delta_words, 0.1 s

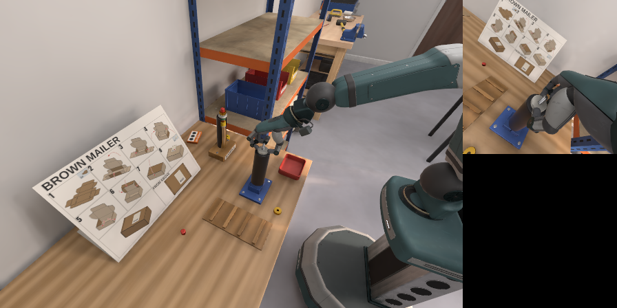R 114 461 489, -8 99 -15, -90 0 44, 16, tips 17 25 106, 17 68 108, 6 44 68. Base. Camera 1440, 2 70 72, 100 -3 0

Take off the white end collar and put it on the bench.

R up 7 tipaway 0 close 15t500502499i501496499m500500497 B500500500
